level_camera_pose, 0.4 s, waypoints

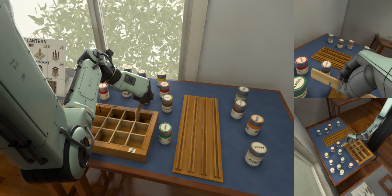R -34 478 620, 13 93 34, 97 -5 -25, 1, tips 20 46 149, 31 66 150, 8 66 150, -14 51 67. Base. Camera 622, -2 61 79, 100 3 0
R492620405513593534597495475001t500500500i500500500m500500500r500500500 B500500500

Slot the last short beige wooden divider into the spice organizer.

R454622399514593533597494476000t501509497i499496499m500496498r500499501
